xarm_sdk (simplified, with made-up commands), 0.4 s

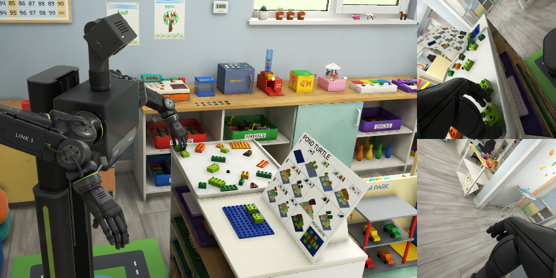R 276 -441 273, 0 0 -100, 92 -39 0, 81, tips 13 -10 103, 18 89 104, 3 90 105, -11 90 102, -24 88 86. L 137 590 24, 9 11 -99, -78 62 0, 40, tips 13 -13 105, 20 -66 105, 5 -66 105, -9 -34 55, -18 -33 50. Base. Camera 675 -1260 910, -19 90 -40, 97 23 5
right.set_servo_cartesian([276.2, -440.7, 272.9, -179.8, 0.2, 67.1])
right.set_gripper_position(850)
right.move_thumb(12.6, -10.4, 103.3)
right.move_index(17.7, 89.0, 104.3)
right.move_middle(3.3, 89.6, 105.3)
right.move_ring(-10.5, 89.9, 102.2)
right.move_little(-23.6, 87.9, 85.7)
left.set_servo_cartesian([137.0, 589.8, 24.3, -179.9, 7.9, -128.5])
left.set_gripper_position(426)
left.move_thumb(12.9, -12.8, 104.5)
left.move_index(20.2, -65.7, 105.2)
left.move_middle(5.2, -65.9, 104.9)
left.move_ring(-8.6, -34.0, 55.0)
left.move_little(-17.8, -33.1, 49.7)
base.move(0.0, 0.0, 0.0)

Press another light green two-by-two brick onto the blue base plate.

right.set_servo_cartesian([276.2, -440.6, 272.9, -179.7, 0.1, 67.1])
right.move_thumb(12.5, -10.3, 103.3)
left.set_servo_cartesian([136.9, 590.0, 24.3, -179.9, 7.9, -128.6])
left.set_gripper_position(315)
left.move_thumb(12.9, -18.9, 104.5)
left.move_index(20.2, -59.5, 105.2)
left.move_middle(5.2, -60.8, 104.9)
left.move_ring(-8.7, -34.0, 55.1)
left.move_little(-17.6, -33.3, 49.3)
base.move(-0.2, 0.0, 0.0)
